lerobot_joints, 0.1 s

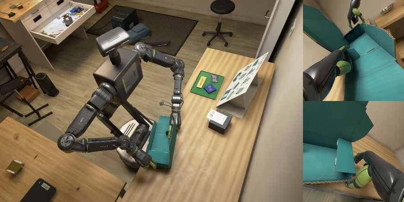R joints -40 85 21 128 42 -48 65, 402 -363 931, 9 10 -99, 98 -16 7, 72, tips 14 3 124, 22 90 126, 7 90 125, -10 41 66, -21 39 59. L joints 51 28 -81 99 56 -26 0, 424 -83 857, 11 -36 -93, -33 87 -38, 0, tips 22 -86 80, 30 -140 101, 6 -40 64, -10 -38 58, -22 -38 54. Torso joints 453. Base. Camera 751 -705 2138, -36 49 -79, 87 47 -11
{"right_j1.pos": -39.9, "right_j2.pos": 85.3, "right_j3.pos": 21.1, "right_j4.pos": 128.0, "right_j5.pos": 41.6, "right_j6.pos": -48.3, "right_j7.pos": 64.9, "right_grip.pos": 75, "right_thumb_x.pos": 14.5, "right_thumb_y.pos": 3.3, "right_thumb_z.pos": 124.5, "right_index_x.pos": 22.5, "right_index_y.pos": 90.2, "right_index_z.pos": 125.8, "right_middle_x.pos": 6.5, "right_middle_y.pos": 89.8, "right_middle_z.pos": 125.1, "right_ring_x.pos": -9.6, "right_ring_y.pos": 40.5, "right_ring_z.pos": 65.6, "right_little_x.pos": -21.5, "right_little_y.pos": 39.2, "right_little_z.pos": 59.5, "left_j1.pos": 51.3, "left_j2.pos": 28.3, "left_j3.pos": -81.4, "left_j4.pos": 99.4, "left_j5.pos": 55.9, "left_j6.pos": -25.8, "left_j7.pos": 0.2, "left_grip.pos": 0, "left_thumb_x.pos": 21.8, "left_thumb_y.pos": -86.1, "left_thumb_z.pos": 79.5, "left_index_x.pos": 29.6, "left_index_y.pos": -139.6, "left_index_z.pos": 100.5, "left_middle_x.pos": 5.6, "left_middle_y.pos": -40.0, "left_middle_z.pos": 63.9, "left_ring_x.pos": -10.4, "left_ring_y.pos": -37.7, "left_ring_z.pos": 58.4, "left_little_x.pos": -22.1, "left_little_y.pos": -37.8, "left_little_z.pos": 54.4, "t1.pos": 452.9, "forward.pos": 0.0, "left.pos": 0.0, "turn_left.pos": 0.0}

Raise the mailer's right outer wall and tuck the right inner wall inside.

{"right_j1.pos": -39.5, "right_j2.pos": 87.6, "right_j3.pos": 19.4, "right_j4.pos": 129.2, "right_j5.pos": 39.3, "right_j6.pos": -48.8, "right_j7.pos": 70.1, "right_grip.pos": 74, "right_thumb_x.pos": 15.0, "right_thumb_y.pos": 3.7, "right_thumb_z.pos": 124.5, "right_index_x.pos": 25.5, "right_index_y.pos": 89.2, "right_index_z.pos": 125.8, "right_middle_x.pos": 6.5, "right_middle_y.pos": 89.1, "right_middle_z.pos": 125.8, "right_ring_x.pos": -9.6, "right_ring_y.pos": 40.5, "right_ring_z.pos": 65.7, "right_little_x.pos": -21.7, "right_little_y.pos": 39.8, "right_little_z.pos": 58.9, "left_j1.pos": 51.2, "left_j2.pos": 27.9, "left_j3.pos": -82.0, "left_j4.pos": 98.3, "left_j5.pos": 55.7, "left_j6.pos": -26.8, "left_j7.pos": 0.2, "left_grip.pos": 0, "left_thumb_x.pos": 21.3, "left_thumb_y.pos": -88.0, "left_thumb_z.pos": 77.8, "left_index_x.pos": 29.1, "left_index_y.pos": -132.2, "left_index_z.pos": 107.7, "left_middle_x.pos": 5.5, "left_middle_y.pos": -40.0, "left_middle_z.pos": 64.0, "left_ring_x.pos": -10.4, "left_ring_y.pos": -37.8, "left_ring_z.pos": 58.2, "left_little_x.pos": -21.9, "left_little_y.pos": -37.8, "left_little_z.pos": 54.4, "t1.pos": 452.6, "forward.pos": 0.0, "left.pos": 0.1, "turn_left.pos": 0.0}
